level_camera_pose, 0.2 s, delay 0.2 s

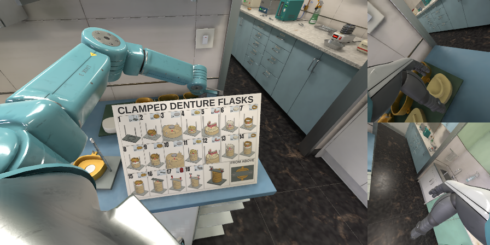R 490 94 -226, 0 100 0, 64 0 77, 96, tips 15 -12 123, 21 106 124, 4 106 125. L 78 460 585, 1 100 0, -17 0 -99, 92, tips 15 7 124, 24 -100 125, 6 -100 125. Base. Head 40 44. Camera 527, 0 70 72, 100 0 0
R623523194500600500564500577096t500500500i500500500m500500500 L519615396501600500483500401092t500500500i500500500m500500500 B500500500 E500500

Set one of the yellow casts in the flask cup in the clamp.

L520616396500600500483500401092
